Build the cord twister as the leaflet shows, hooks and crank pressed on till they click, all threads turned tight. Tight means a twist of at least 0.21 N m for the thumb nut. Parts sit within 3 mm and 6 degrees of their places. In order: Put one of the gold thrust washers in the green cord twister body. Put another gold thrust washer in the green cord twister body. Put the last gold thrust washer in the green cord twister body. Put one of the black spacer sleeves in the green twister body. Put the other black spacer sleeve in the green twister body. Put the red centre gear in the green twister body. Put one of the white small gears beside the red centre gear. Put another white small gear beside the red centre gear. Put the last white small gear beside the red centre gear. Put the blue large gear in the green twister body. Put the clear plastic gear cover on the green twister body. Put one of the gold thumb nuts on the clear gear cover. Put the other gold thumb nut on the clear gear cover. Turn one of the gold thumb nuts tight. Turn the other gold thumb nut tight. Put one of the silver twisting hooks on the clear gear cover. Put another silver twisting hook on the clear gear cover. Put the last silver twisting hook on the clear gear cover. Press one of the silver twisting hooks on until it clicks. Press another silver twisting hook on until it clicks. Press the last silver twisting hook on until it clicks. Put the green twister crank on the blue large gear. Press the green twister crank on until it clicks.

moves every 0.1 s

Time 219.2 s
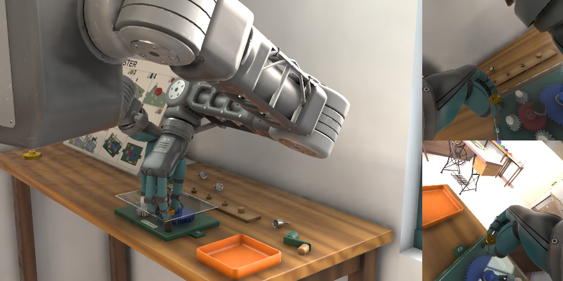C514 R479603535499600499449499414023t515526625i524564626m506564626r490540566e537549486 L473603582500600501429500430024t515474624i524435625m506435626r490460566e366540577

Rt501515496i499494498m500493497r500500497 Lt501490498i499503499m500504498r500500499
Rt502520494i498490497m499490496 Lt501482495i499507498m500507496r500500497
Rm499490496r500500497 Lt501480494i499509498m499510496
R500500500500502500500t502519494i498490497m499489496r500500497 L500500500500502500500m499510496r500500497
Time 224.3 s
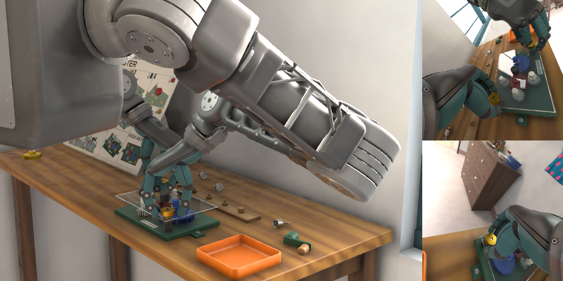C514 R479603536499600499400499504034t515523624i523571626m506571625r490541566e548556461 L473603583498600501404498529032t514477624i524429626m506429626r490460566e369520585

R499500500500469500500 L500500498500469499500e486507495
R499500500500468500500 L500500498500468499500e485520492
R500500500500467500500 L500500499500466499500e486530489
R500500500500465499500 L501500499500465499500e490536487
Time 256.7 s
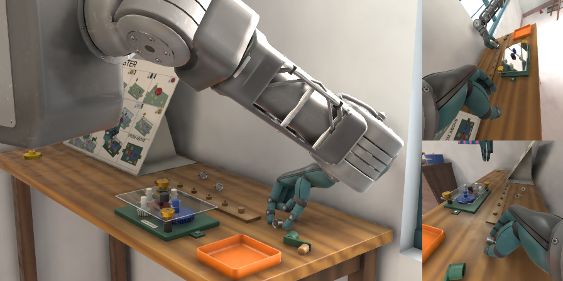C514 R534614547459585467437500577016t516525625i515568626m506544575r490540566e550554462 L434582603500600500403500524038t515480624i524427625m506427625r490459566e336515570

Rt499508500i500494500
Rt499507499i500493499
Rt498507499
Ri500494500
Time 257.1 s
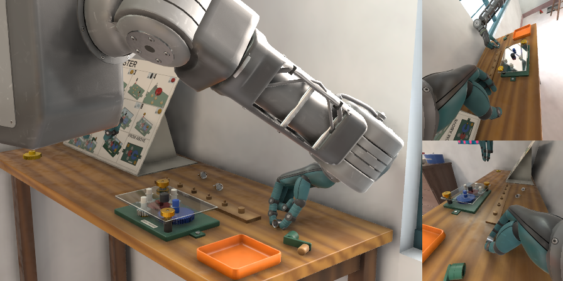C514 R534614547459585467437500577005t517532625i515561626m506544575r490540566e550554462 L434582603500600500403500524038t515480624i524427625m506427625r490459566e336515570

Rt499505498i501495499m500500499
Rt500512496i502489496m500500497r500501498
Rt501519493i503483493r500500497
Rt501519493i503483493m500500497r500500497
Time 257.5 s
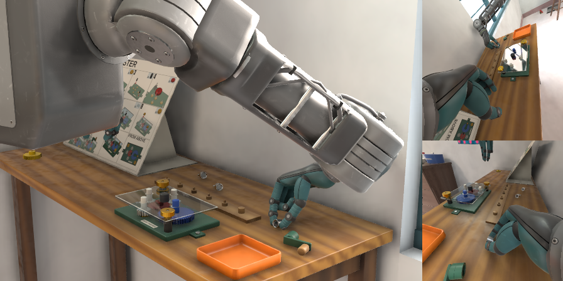C514 R534614547459585467437500577003t516533624i516559625m506544572r490540564e550554462 L434582603500600500403500524038t515480624i524427625m506427625r490459566e336515570

Rt501519493i503483493m500500497r500500497
Rm500500497r500500497
Rm500500497r500500497
hold
Rm500500497r500501497
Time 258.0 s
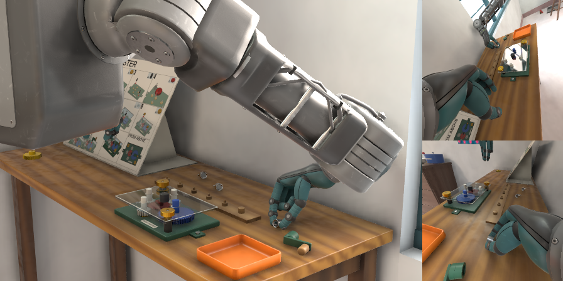C514 R534614547459585467437500577003t517534624i516560625m507544568r490540560e550554462 L434582603500600500403500524038t515480624i524427625m506427625r490459566e336515570

R497497500501500500500
R494488501502500498500t501518494m500500497r500501498
R488483503506499495500t501515495i502485495m500500497r500501498
R481484505511498490500t501510497i501490497e510496482
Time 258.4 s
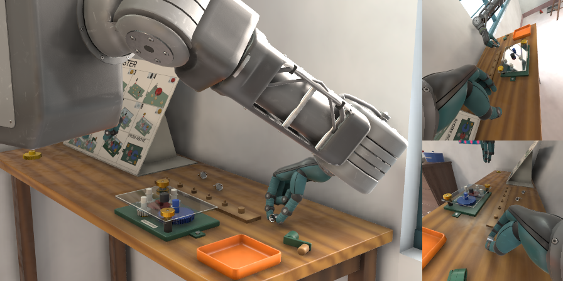C514 R531611548463588470436499577003t516534624i516560625m507544565r490542557e551553460 L434582603500600500403500524038t515480624i524427625m506427625r490459566e336515570

R474489506514498488500t501508498i501492498m500501498r500501499e509497480
R470491506515497487500
R470491506515497487500
R470490507515497487500
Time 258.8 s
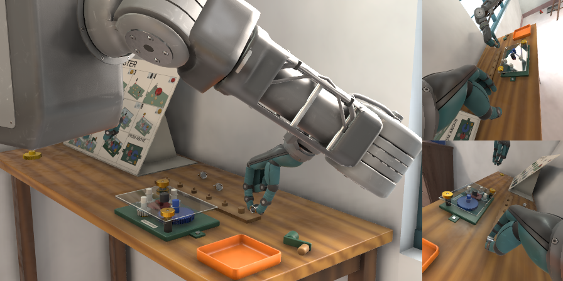C514 R521607551480597487433496574005t516533624i516560626m507545563r490543556e554553453 L434582603500600500403500524038t515480624i524427625m506427625r490459566e336515570

R471490507515497487500
R471491507515497488500
R471492507515497488500
R471492507516497487500
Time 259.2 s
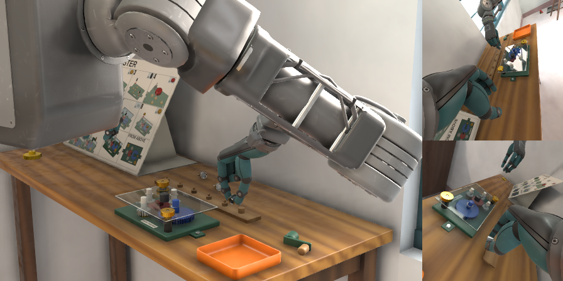C514 R510603555499600508429493570005t516533624i516560626m507545563r490543556e554553450 L434582603500600500403500524038t515480624i524427625m506427625r490459566e336515570

R470491507516497487500
R470491506515497487500
R470492506515497487500
R471493507515498487500
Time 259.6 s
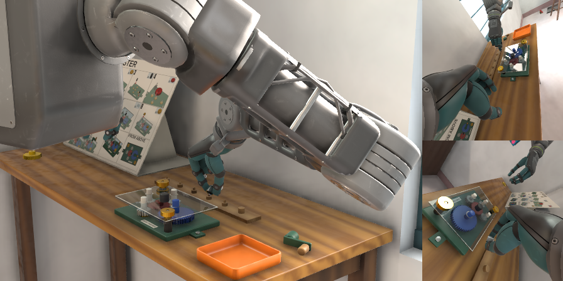C514 R499600558516594529425493566005t516533624i516560626m507545563r490543556e552557450 L434582603500600500403499524038t515480624i524427625m506427625r490459566e336515570

R471493507515498487500
R471493507515497486500
R472493507515497486500
R472493507516497486500
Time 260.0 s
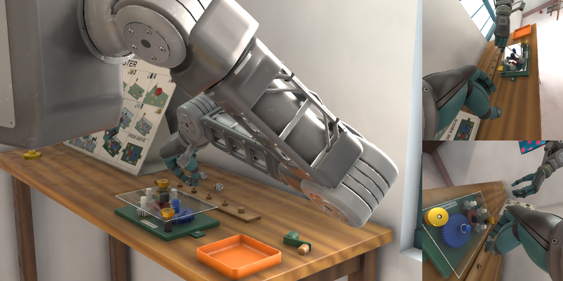C514 R488596562532582549421494561005t517533624i516560626m507545563r490543556e545563453 L434582603500600500403499524038t515480624i524427625m506427625r490459566e336515570

R472494507516497487500
R472497507515497487500t501510498i501491497
R474501507515497486500t501509498
R475505507515497486500
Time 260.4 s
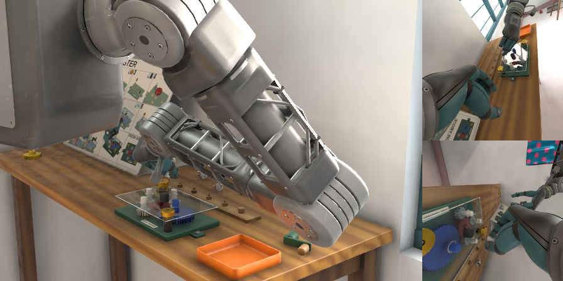C514 R477594566543562566418496557005t517533625i516560625m507545563r490543556e536571454 L434582603499600500403499524038t515480624i524427625m506427625r490459566e336515570

R478510506515497487500i501492497
R479514506515497487500
R483516504514498488500t500510497i501491497
R486514503511498491500
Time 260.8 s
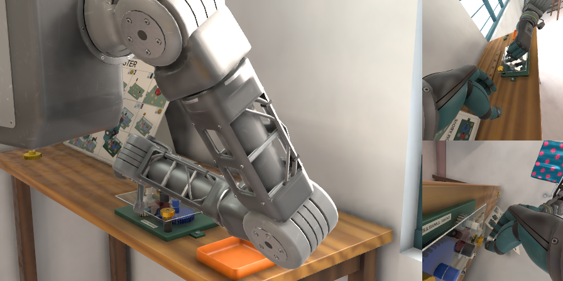C514 R469598568549539578416500554005t517533625i516560625m507545563r490543556e526578452 L434582603499600500403499524038t515480624i524427625m506427625r490459566e336515570

R492510502507498494500t500509497i501492498
R497505501
hold
hold
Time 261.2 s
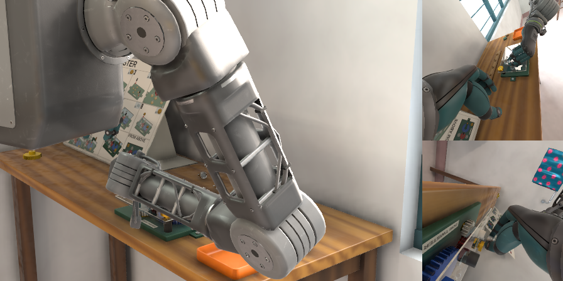C514 R467601569550532581415501552004t517534624i515561626m507545563r490543556e522579450 L434582603500600500403500524038t515480624i524427625m506427625r490459566e336515570

hold
R500500500498500501500
R500501500497500502500
R500507500497500502500e502498503
